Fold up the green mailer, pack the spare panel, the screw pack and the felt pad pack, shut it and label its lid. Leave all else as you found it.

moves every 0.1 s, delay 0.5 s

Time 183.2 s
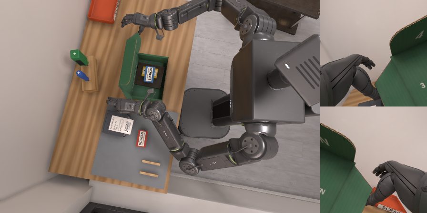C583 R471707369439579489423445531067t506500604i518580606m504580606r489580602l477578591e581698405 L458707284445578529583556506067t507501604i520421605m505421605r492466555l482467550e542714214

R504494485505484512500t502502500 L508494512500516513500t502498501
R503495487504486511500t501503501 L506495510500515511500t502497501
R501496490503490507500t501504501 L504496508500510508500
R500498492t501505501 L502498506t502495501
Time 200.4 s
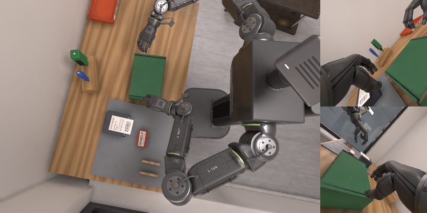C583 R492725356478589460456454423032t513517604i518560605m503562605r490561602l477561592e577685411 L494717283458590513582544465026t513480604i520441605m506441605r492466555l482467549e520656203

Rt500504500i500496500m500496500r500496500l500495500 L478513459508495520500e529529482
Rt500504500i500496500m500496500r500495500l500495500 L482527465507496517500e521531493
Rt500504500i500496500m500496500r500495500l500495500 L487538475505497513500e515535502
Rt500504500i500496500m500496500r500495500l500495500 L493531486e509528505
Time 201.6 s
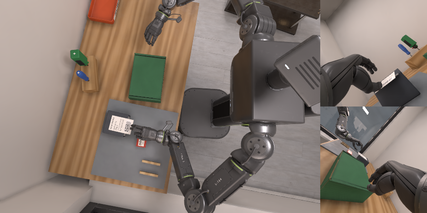C583 R497724362474587458453451427004t513529604i518546605m503546605r489544602l477544592e587680415 L476730253418554520552584488030t513482604i520439605m506439605r492466556l482467550e544686181

Rt502517493i499489496m501495498
Rt501510496i499493498m500497499
Rt501503499i500497499m500499500
hold
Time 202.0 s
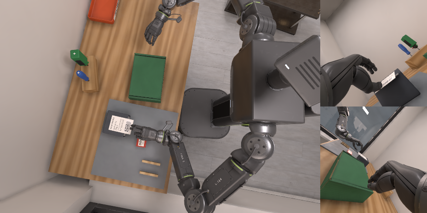C583 R497724362474587458453451427000t513533605i518543606m503542605r489542602l477544592e587680415 L475730253418554520552584488030t513482604i520439605m506439605r492466556l482467550e544686181

hold
L498508501
L495515502
L490517503
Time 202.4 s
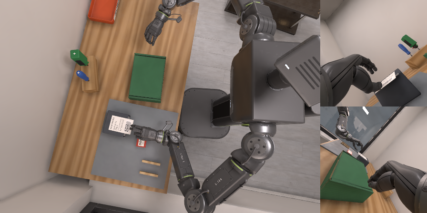C583 R497724362474587458453451427000t513537604i519542606m504541605r489542602l477544592e587680415 L475730253418554520552584488030t513482604i520439605m506439605r492466556l482467550e544686181

L485514503
L481508504
Rt500503499 L481503504
L487500503
L494499501
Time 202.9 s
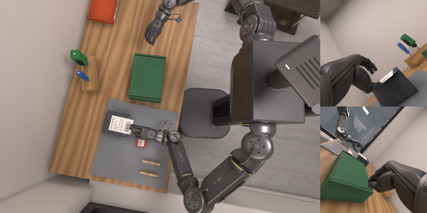C583 R497724362474587458453451427000t513535604i518543606m503541605r489542602l477544592e587680415 L474732253418554520552584488030t513482604i520439605m506439605r492466556l482467550e543688182

L499499500
hold
hold
hold
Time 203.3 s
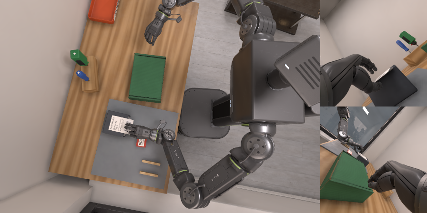C583 R497724362474587458453451427000t512535604i518543606m503541605r489542602l477544592e587680415 L467736255418554520552584488030t513482604i520439605m506439605r492466556l482467550e541690186

Lt500498500i500502500m500502500
L502498499t500496500i500504500m500504500
L503498499i500504500m500505500
L503498499t500497500i500504500m500505500
Lt500497500i500504500m500505500
Rt501504499 L502498499i500504500m500505500
L503498499t500497500i500504500m500505500
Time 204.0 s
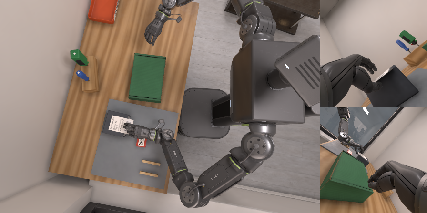C583 R497724362474587458453451427000t512535604i518543606m503541605r489542602l477544592e587680415 L466736255418554520552584488028t513481604i520440605m506440605r492466556l482467550e540690187

L503498499t500497500i500504500m500505500
Rt500503499 L503498499t500497500i500504500m500505500
Lt500497500i500504500m500505500
L502499499t500497500i500505500m500505500
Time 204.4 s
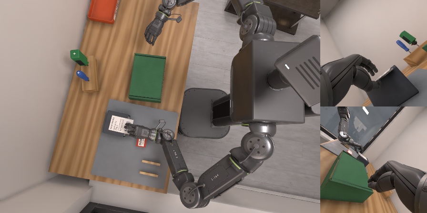C583 R497724362474587458453451427000t512535604i518543606m503541605r489542602l477544592e587680415 L467736255418554520552584488019t513478604i520445605m506446605r492466556l482467550e540690186

Lt500496500i500505500m500505500
Li500505500
L501498499t499496500i500505500
Rt501504499 L501490499t499496500e498493498
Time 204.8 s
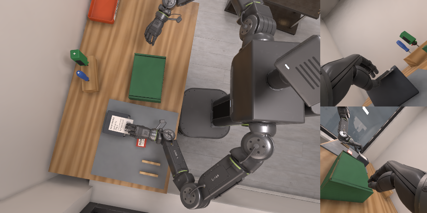C583 R497724362474587458453451427000t512535604i518543606m503541605r489542602l477544592e587680415 L467735255418554520552584488010t513474604i520450605m506452605r492466556l482467550e541690186

L501479499t500496500e499489495
L501466499t500495500e500483491
L501460500t500497500e502482489
L502469499t501485494i498509496m499508495r500500498l500500499e501486492
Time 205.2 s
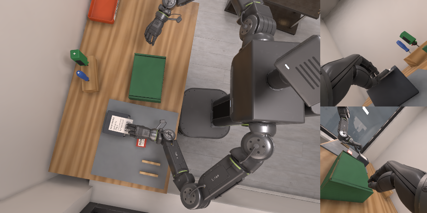C583 R497724362474587458453451427000t512535604i518543606m503541605r489542602l477544592e587680415 L468735255418554520552584488001t513471604i520455605m506458605r492466556l482467550e541690186

Rt500503499 L501484500500500501500t504471484i495516492m498515490l501500498
Lt506462474i493521488m497520486r500500497
Lt506463475i493519489l501500498
Lt506464476r500500498l501500498
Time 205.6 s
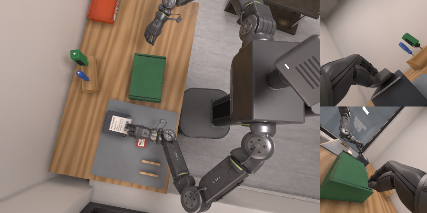C583 R497724362474587458453451427000t512535604i518543606m503541605r489542602l477544592e587680415 L468727255418554519553584488000t513468605i520457606m506457606r492466556l482467550e541686184

Li493520489r500500498
Lr500500498l500500498e508510498
Lr500500498l500500498e516520497
Le521526497
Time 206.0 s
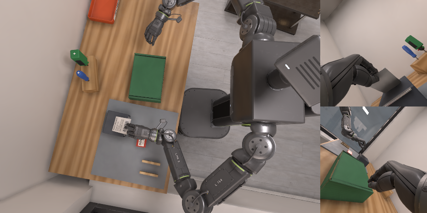C583 R497724362474587458453451427000t512535604i518543606m503541605r489542602l477544592e587680415 L468721255418554519552584488000t513466604i520459605m505458605r492466554l483467549e541683182

Rt501504499 Lr500500498l500500498e523527498
Le523528500
Le523528502
Rt501503499 Lr500499498l500499499e524529505
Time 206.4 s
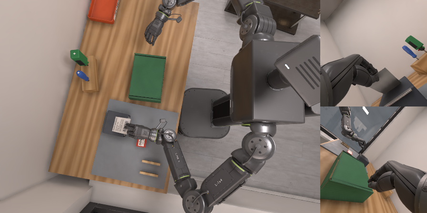C583 R497724362474587458453451427000t512535604i518543606m503541605r489542602l477544592e587680415 L468721255418553519552585488000t513465604i520459605m505458605r492466551l483467546e542683181

R501499500499501500500t500503499 L501497500e523527506
R498500508497504502500 L502484501500506500500e516510498
R495500516496507503500 L503468505500513500500e506489488
R495501516497507503500 L506465514500519500500
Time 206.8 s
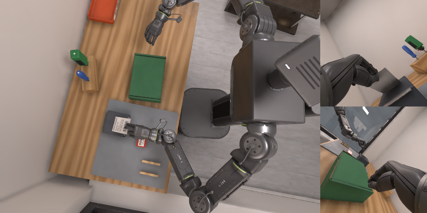C583 R497724362474587458453451427000t512535604i518543606m503541605r489542602l477544592e587680415 L468721255418554519552584488000t513465604i520459605m505458605r492467550l482467545e550693181

R498500509 L509472523500521500500i493520488r499499499l500499499
L511482530500522500500
L512489535500522500500
L512492537499522500500
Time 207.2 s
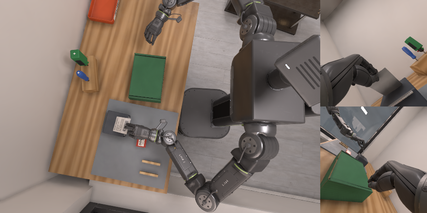C583 R497724363472586457452449429000t512535604i518543606m503541605r489542602l477544592e587680415 L468719256419554522552584486000t513465604i520459605m505458605r492466548l482466544e557701182

Rt501503499 L513494538499522499500
L513494538499522499500
L513494539500522499500
Rt501504499 L512494539500522500500
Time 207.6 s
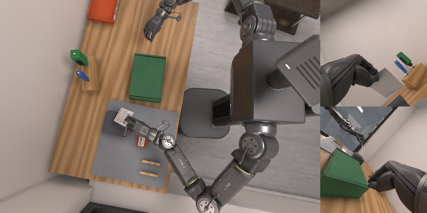C583 R495725366468584457449446433000t512535604i518543606m503541605r489542602l477544592e589680415 L471709265427554542547584473000t512465604i520459605m505458605r491465547l482465543e556696178

L512496539500522500500
L512497539499522500500
Rt500503499 L513498539499522499500
Ri499497499 L513498539499522499500
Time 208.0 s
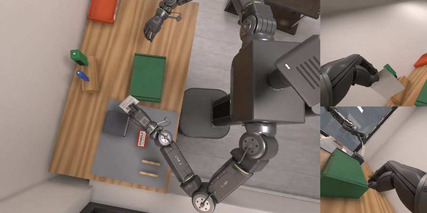C583 R495725366468584457449446433000t512535604i518543606m503541605r490542602l477544592e589680415 L475707279441555559539583460000t512465604i520459605m505458605r491465547l482465543e552697182

L513499540500522499500e484515536
L513500540500522500500
Ri500497499 L513501541500521500500
Rt501502499 L512501541499521500500
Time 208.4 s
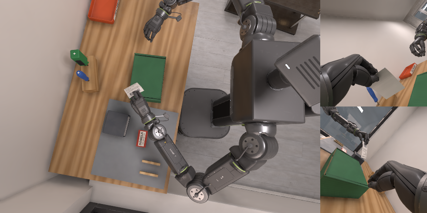C583 R495725366468584457449446433000t512535604i518543606m503541605r489542602l477544592e589680415 L480706294459556572527583451000t512465604i520459605m505458605r491465547l482465543e548703190

L512501541499521499500
Rt501503499 L513503540499521499500
Rt501504499i499497499 L512506537499520499500
L508510523500514500500
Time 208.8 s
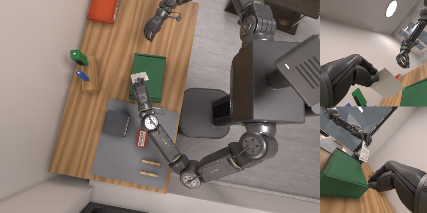C583 R495725366468584457449447433000t512535604i518543606m503541605r489542602l477544592e589680415 L485706309481557580513582445000t512465604i520459605m505458605r491465547l482465543e542708202

L504514507
L502517495500502500500
L501517490
Rt500503499 L499516486
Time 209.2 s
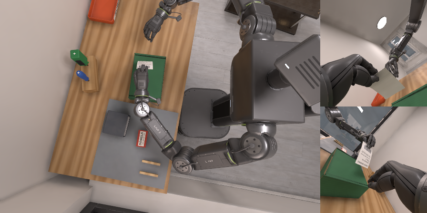C583 R495725367468584457449446433000t512535604i518542606m503541605r489542602l477544592e589680415 L489708324503557582499582443000t512465604i520459605m505458605r491465547l482465543e534708217

L498514483
L498512481
Ri500498499 L499512480
L499513481
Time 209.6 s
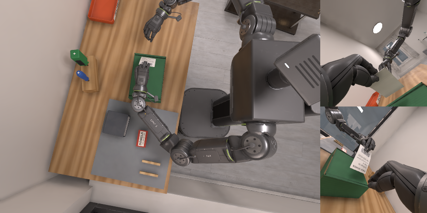C583 R495725367468584457449446433000t512535604i518543606m503541605r489542602l477544592e589680415 L491713327511557581493582443000t512465604i520459605m505458605r491465547l482465543e532709225

Ri500497499 L499515482
L499515483
R501500497 L499515484
R499503483499497500500 L499515486
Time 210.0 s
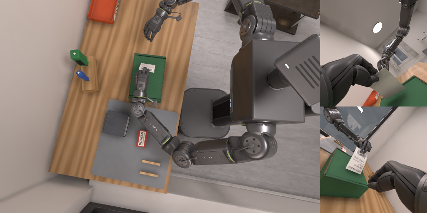C583 R495725367468584457449446433000t512535604i518542606m503541605r489542602l477544592e589680415 L490718322511558581494582443000t512465604i520459605m505458605r491465547l482465543e535710223

R496507466499493500500 L500515487
R494510453500490500500 L500515488
R493511448500489500500t501504499 L499515488
R494511447500488500500 L499517488
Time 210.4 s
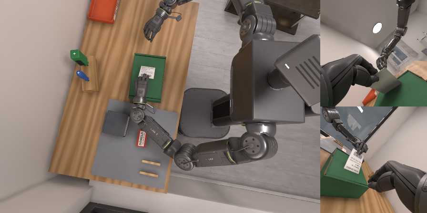C583 R495725367468584457449446433000t512535604i518543606m503541605r489542602l477544592e589680415 L489723316511558581494582443000t512465604i520459605m505458605r491465547l482465543e537712220

R494511450500489500500 L500520488
R496507464500492501500t501503499 L500515491
L501508495
R501500494
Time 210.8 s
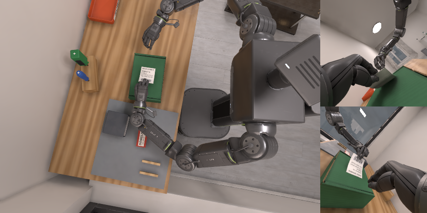C583 R494727357471584454454446430000t512535604i518542606m503541605r490542602l477544592e585685413 L489728312511558581494582443000t512465604i520459605m505458605r491465547l482465543e538713219

hold
hold
L501499499t507465477i493521488m498519488r500499500
hold
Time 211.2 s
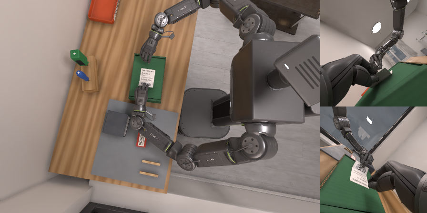C583 R492731339478584451464446424000t512535604i518543606m503541605r489542602l477544592e575693407 L488735308511557581494582443000t512465604i520459605m505458605r491465547l482465543e540714219

hold
hold
hold
hold
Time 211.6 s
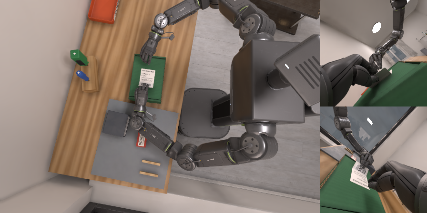C583 R492731339478584450465446424000t512535604i518543606m503541605r489542602l477544592e575694406 L488736308511558581494582443000t512465604i520459605m505458605r491465547l482465543e540714220

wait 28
Li493522487m498519486
hold
hold
hold
hold
hold
hold
hold
hold
hold
hold
hold
hold
hold
hold
hold
hold
hold
hold
R500504488
R499508478
R498513471
R497515472
R498516480
R500515490
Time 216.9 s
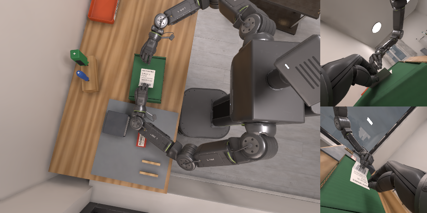C583 R492731339478584450464446424000t512535604i518543606m503541605r490542602l477544592e575694406 L488736308511558581494582443000t513466604i520459605m505459605r491464547l482465543e540714220

R501510497
Rt501508497i499494498m500498499
Rt503521488i498485493m501493496
Rt506531477i497477487m501489493
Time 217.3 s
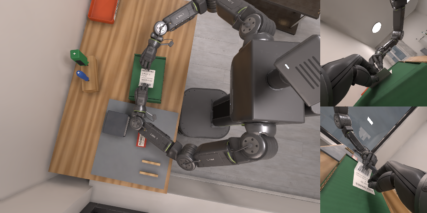C583 R491736330478584450465446424000t512535604i518543606m503541605r490542602l477544592e572697403 L488736308511558581494582443000t513466604i520459605m505459605r491464547l482465543e540714220

Rt506530479i497476487r500496500l500496500
Rt505524485i498480490m501491496
Rt504518490i498485493m500492497
Rt504514493i498488494m500493497 Lt505472485i495517491m498515490
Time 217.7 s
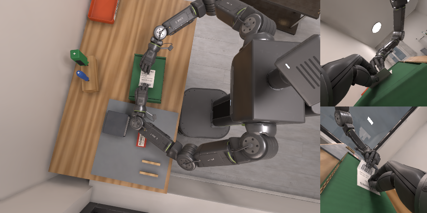C583 R491739328477584450465445424000t512539603i518544606m503541605r490542602l477544592e571700401 L488735308510558581494582443000t512466604i519459605m505459605r491464547l482465543e539714220

Rt504509496i499491496m502495498 Lt502490496i498506497m499505497
Rt503503499i499494497m501497499 Lt500501500i500499500m500499500
Rt502501500i499496498m501498500 Lt500501500
Rt501498501i498497499 Lt500501500i500498501m500498500
